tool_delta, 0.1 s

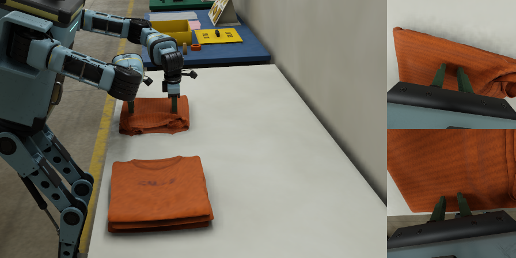R -280 742 1856, -1 98 22, 4 22 -97, 28. L -103 742 1858, -1 98 19, 5 19 -98, 28. Base. Camera 1584, -1 41 91, 100 3 0

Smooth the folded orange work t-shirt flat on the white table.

R500507507 L501506507500500500500 B500500500
